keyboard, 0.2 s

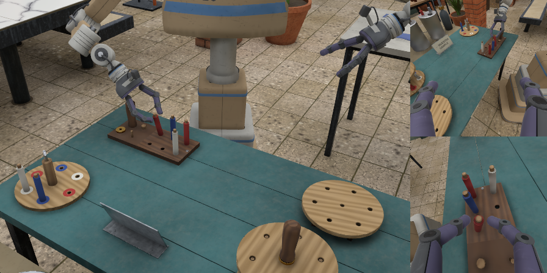R -158 678 1110, 64 69 -34, -63 22 -74, 26, tips 0 -21 146, 0 21 147. L 339 458 1018, -82 56 -6, -4 5 100, 126, tips 0 75 146, 0 -74 147. Base. Camera 776, 0 57 82, 100 0 0

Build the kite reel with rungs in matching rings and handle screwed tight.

R> d1 f6 w1 x9 thumb 0 3 0 index 0 -3 0
